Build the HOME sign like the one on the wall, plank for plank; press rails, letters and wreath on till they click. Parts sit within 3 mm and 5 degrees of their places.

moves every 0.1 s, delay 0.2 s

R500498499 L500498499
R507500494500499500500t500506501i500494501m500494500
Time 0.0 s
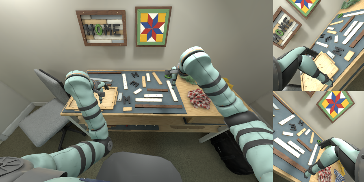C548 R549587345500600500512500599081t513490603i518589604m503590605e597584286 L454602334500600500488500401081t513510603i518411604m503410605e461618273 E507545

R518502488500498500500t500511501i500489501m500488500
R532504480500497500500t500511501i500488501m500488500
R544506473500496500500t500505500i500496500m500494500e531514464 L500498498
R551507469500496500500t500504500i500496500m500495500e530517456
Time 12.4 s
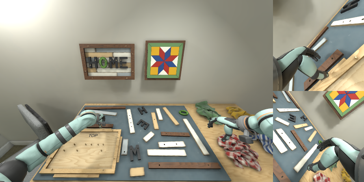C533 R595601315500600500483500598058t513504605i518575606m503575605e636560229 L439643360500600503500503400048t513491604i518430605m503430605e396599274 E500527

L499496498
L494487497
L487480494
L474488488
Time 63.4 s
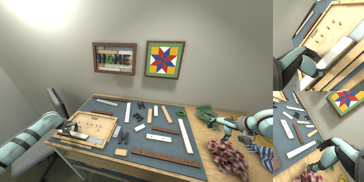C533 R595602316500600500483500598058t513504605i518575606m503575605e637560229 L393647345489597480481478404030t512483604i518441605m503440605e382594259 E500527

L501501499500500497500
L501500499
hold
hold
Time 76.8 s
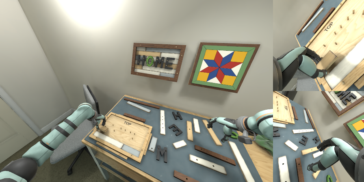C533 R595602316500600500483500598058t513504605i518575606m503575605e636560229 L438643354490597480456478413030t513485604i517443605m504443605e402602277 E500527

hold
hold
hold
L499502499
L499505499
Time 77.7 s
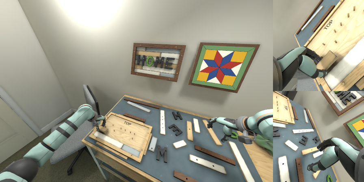C533 R595602316500600500483500598058t513504605i518575606m503575605e636560229 L438645355490597480456478413030t513485604i517443605m504443605e402603276 E500527

L497502500t502485497
L496502501i500505499
hold
hold
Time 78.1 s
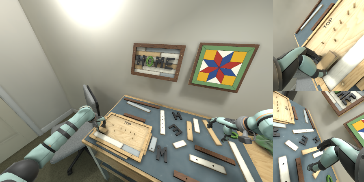C533 R595602316500600500483500598058t513504605i518575606m503575605e636560229 L437648355490598480456478413030t513485604i517443605m504443605e403603276 E500527

Lt500486497
Li500507498
Lt499490499i500505499m500504499
Lt500497500i500502500m500501500
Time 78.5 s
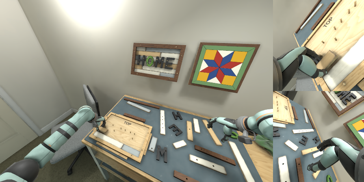C533 R595602316500600500483500598058t513504605i518575606m503575605e636560229 L437648355490598480456478413030t513484604i517442606m504442606e403603276 E500527

Lt501501500i500499500m500499500
Lt501501500i500499500
Lt501502500i500498500m500498500
Lt500502500i500498500m500498500
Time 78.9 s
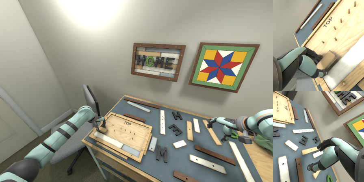C533 R595602316500600500483500598058t513504605i518575606m503575605e636560229 L437648355490598480456478413032t513486605i517441606m504441606e403603276 E500527

Lt500505500i500493500m500493500
Lt499503500m500493500
Lt499501500m500495499
Lt499499500
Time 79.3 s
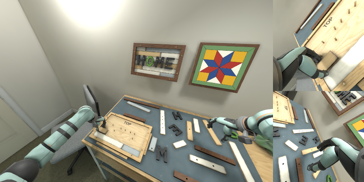C533 R595602316500600500483500598058t513504605i518575606m503575605e636560229 L437648355490598480456478413040t514489605i517436606m504437606e403603276 E500527

hold
L499498498t500499500
Lt500499500
L499497498
L499497498
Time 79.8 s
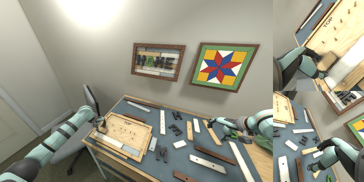C533 R595602316500600500483500598058t513504605i518575606m503575605e636560229 L437648355490598480456478413043t513489605i517433606m504434605e403603276 E500527

L498498496
L497498494
L497499493
L497499493
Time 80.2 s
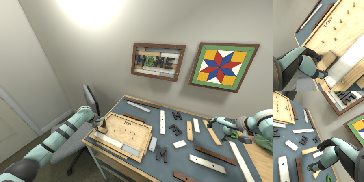C533 R595602316500600500483500598058t513504605i518575606m503575605e636560229 L436648354490598480456478413042t513488605i517433606m504434605e402603275 E500527

hold
hold
L500498500i500501499
L501496502501500500500
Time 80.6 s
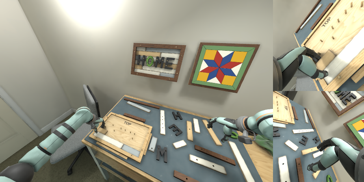C533 R595602316500600500483500598058t513504605i518575606m503575605e636560229 L435647352490598480456478413043t513488605i518432606m504433605e400604274 E500527

L501485502504500498500
L500475500507500496500
L499478498512500494500
L498485497515500493500
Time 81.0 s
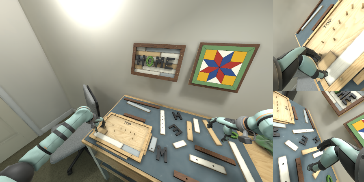C533 R595602316500600500483500598058t513504605i518575606m503575605e636560229 L436645353491598483456481412042t513488605i518434605m504433605e400603273 E500527

L498491497510500495500
hold
hold
hold
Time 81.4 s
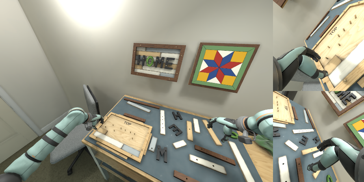C533 R595602316500600500483500598058t513504605i518575606m503575605e637560229 L436638353499600500455500411042t513488605i518433605m504433605e395605267 E500527

hold
hold
L500499498
Le504504500
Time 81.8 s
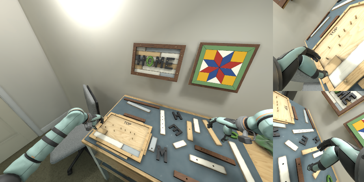C533 R595602316500600500483500598058t513504605i518575606m503575605e636560229 L436638353500600500455500411042t513488605i518433605m504433605e395605267 E500527

hold
hold
hold
R510507496500493500500t500504500i500496500m500495500 L492490490500498500500
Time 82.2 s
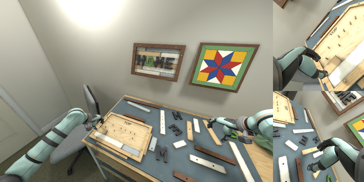C533 R595602316500600500483500598058t513504605i518575606m503575605e636560229 L436638353500600500455500411042t513488605i518433605m504433605e396606266 E500527

R522517493500484500500 L484480479500495500500
R534526489500477501500i500496500m500495500 L478470470500493500500
R543533487500471501500t500504500i500496500m500496500e493541486 L472464463500491500500
R546537487501468500500t500500499i500500499m500499500 L469461459500490500500
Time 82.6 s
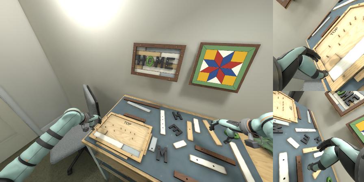C533 R600606314500600500471501596053t513507605i518572606m503572605e636566225 L433634348500600500459500409042t513488605i518433605m504433605e392604262 E500527

R546538488501467500500t500512499i500493499m500496499 L468461459499491500500
R547538488501467500500t500501500i500498500m500499500 L469462461499491499500
R546537488501468499500t500511499i500493500m500496499 L471464463499491499500e477468464
R543535488501473499500t500497500i500502500m500501500 L477471470499493500500e485475472
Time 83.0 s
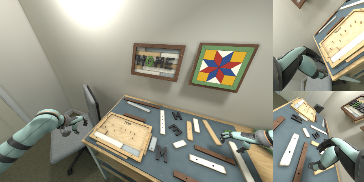C533 R620623310498600500431498572046t513510604i518569605m504568605e633582223 L419618332499600501472501404042t513488605i518434605m504433605e377594248 E500527

R539532490500480499500i500502500 L484480479499495500500
R530525493500488498500 L492489490
R520517495500495498500 L497496497
R510508496499498498500
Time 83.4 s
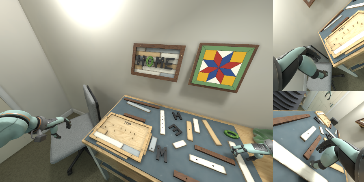C533 R639639305496600501408496539040t513514604i518566605m504567605e630589235 L410606319500600501483501402042t513488605i518433605m504433605e369583235 E500527

R503500498
hold
hold
hold
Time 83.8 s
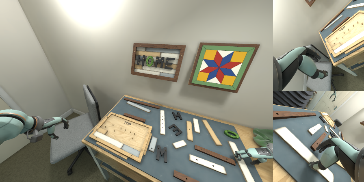C533 R645645303497600501406497534044t513512604i518567605m504568605e629590239 L409605318500600500483500401042t513488605i518433605m504433605e369582234 E500527

hold
hold
R499497499 L499499499
hold
hold
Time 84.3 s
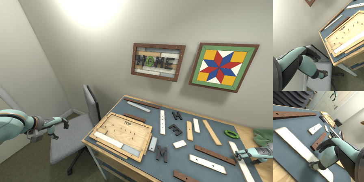C533 R645644303498600501406498534044t513511604i518567605m504568605e629590239 L409605318500600500483500401042t513488605i518433605m504433605e369582234 E500527

R500498499
hold
R500500499
R500504499
R500507499
R500507499
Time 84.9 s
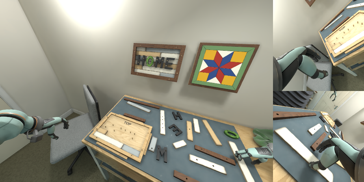C533 R645644303498600501406498534044t513511604i518567605m504568605e629590239 L409605318500600500483500401042t513488605i518433605m504433605e369582234 E500527

R499506499
R499507499
R500507499
R500505499
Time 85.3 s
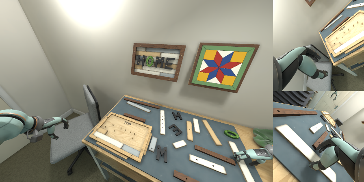C533 R645648303498600501406498534044t513511604i518567605m504568605e628592240 L409605318500600500483500401042t513488605i518433605m504433605e369582234 E500527

R499504499
R499502499
R500500499
hold
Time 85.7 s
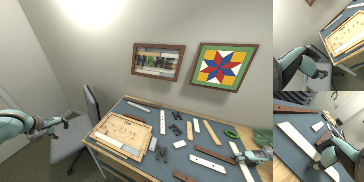C533 R645651303498600501406498534044t513511604i518567605m504568605e627593241 L409605318500600500483500401042t513488605i518433605m504433605e369582234 E500527

hold
R500498499t500505500i500495500m500496500
R500497499
Rt500505500i500495500m500496500
Rt500504500i500495500m500496500
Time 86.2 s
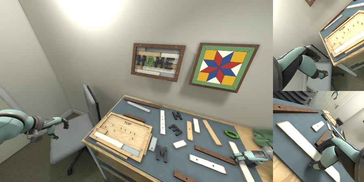C533 R645651303498600501406498534040t513513604i518565605m504566605e627593241 L409605318500600500483500401042t513488605i518433605m504433605e369582234 E500527

Rt500504500i500495500m500496500
Rt499500500i500498500m500496500
Rt500499500i500501500m500496500
Rt500503500i500498500m500501500
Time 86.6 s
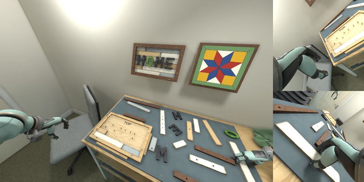C533 R645651303498600501406498534032t513516604i518561605m504561605e627593241 L409605318500600500483500401042t513488605i518433605m504433605e369582234 E500527

Rt501510499i500494499m500499500
Rt501515497i500491498m500498499
Ri500491498m500496499
Rt501514497i499490498m500495499
hold
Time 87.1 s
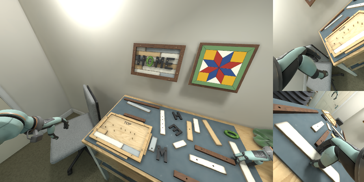C533 R645651303498600501406498534030t513518604i518560605m504561605e627593241 L409605318500600500483500401042t513488605i518433605m504433605e369582234 E500527

hold
Rt502513497i500492498
hold
hold
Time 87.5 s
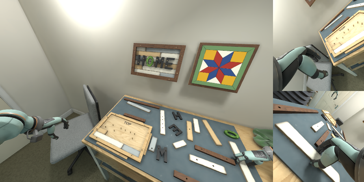C533 R645651303498600501406498534030t513518604i517560605m503561605e627593241 L409605318500600500483500401042t513488605i518433605m504433605e369582234 E500527

Rt501513497
Rt500513497
Ri500493499
hold
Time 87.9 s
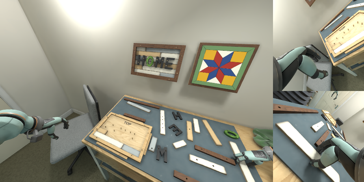C533 R645651303498600501406498534030t514518604i518560605m503561605e627593241 L409605318500600500483500401042t513488605i518433605m504433605e369582234 E500527

hold
hold
R499489499
R499479499
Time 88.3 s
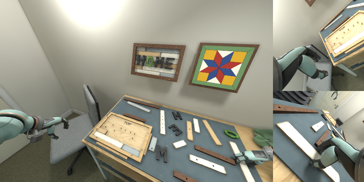C533 R645651303498600501406498534030t513518604i518561606m503561605e627593241 L409605318500600500483500401042t513488605i518433605m504433605e369582234 E500527

R499477499
R500480499
R500488499
hold
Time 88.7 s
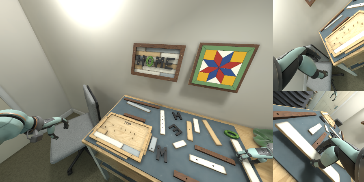C533 R645644303498600501406498535030t513518604i518561606m503561605e629590239 L409605318500600500483500401042t513488605i518433605m504433605e369582234 E500527

hold
hold
R490492501500503500500
R480486503499506500500
R471489505499508500500
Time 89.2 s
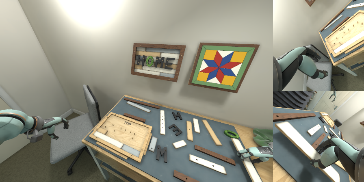C533 R645642303498600501406498534030t513518604i518561606m503561605e630589238 L409605318500600500483500401042t513488605i518433605m504433605e369582234 E500527

R463494507499511500500
R454497509498514500500
R446499510498516500500
R441499511498517501500e496509491
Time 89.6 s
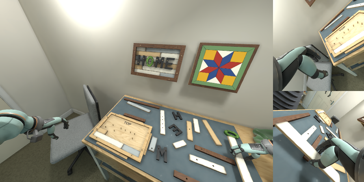C533 R633638306499600499411499546030t513518604i518561606m503561605e631589231 L409605318500600500483500401042t513488605i518433605m504433605e369582234 E500527

R440499511498518501500e496509498
R440499512498518500500e497507505
R439499512498518500500e496508513
R439498512498518500500e493512520
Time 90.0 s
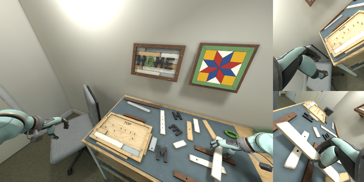C533 R608638311499600495426502567030t513518604i518561606m503561605e630591227 L409605319500600500483500401042t513488605i518433605m504433605e369582234 E500527

R439498512498518500500e488517526
R440498512498518499500e483522533
R440498512498518499500e477525538
R439498512498518499500e469526542
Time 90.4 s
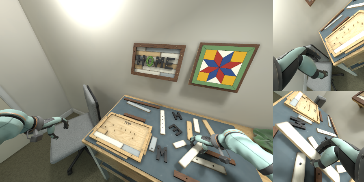C533 R581639316498600491447506585030t513518604i518561606m503561605e627596235 L409605318500600500483500401042t513488605i518433605m504433605e369582234 E500527

R440498512497518499500e462525544
R441498511497518499500e455524545
R440498511498518498500e448521544
R440498512498518498500e442516541 L500498499
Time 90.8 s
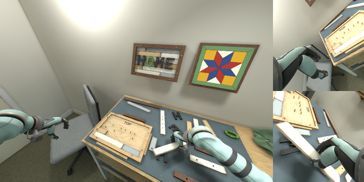C533 R554639322498599488473511596030t513518604i518561606m503561605e613608254 L409605318500600500483500401042t513488605i518433605m504433605e369582234 E500527

R441498511498518498500e437512536
R441499511497518498500
R441499511497517498500
R441498510498517497500e436489526 L501498499
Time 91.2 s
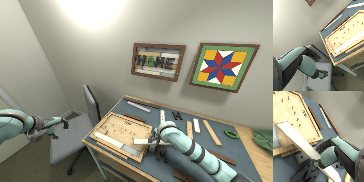C533 R527638327497599484501516599030t513518604i518561606m503561605e588615272 L409605318500600500483500401042t513488605i518433605m504433605e370582234 E500527

R442499510498517497500e445473532
R446501510498515498500e452465531
R452503510499513499500e452469520
R464504508499509500500e461479509
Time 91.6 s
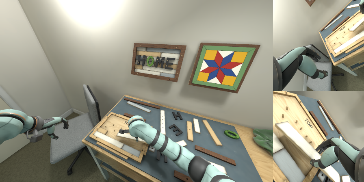C533 R500639332498598480527520594030t513518604i518561606m503561605e559610285 L409605318500600500483500401042t513488605i518433605m504433605e370582234 E500527

R477505504
R490504502500501501500
hold
hold
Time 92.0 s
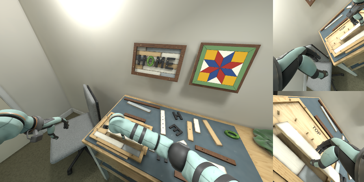C533 R483641335498598479540520589030t513518604i518561606m503561605e542600290 L409605318500600500483500401042t513488605i518433605m504433605e370582234 E500527

hold
hold
hold
hold
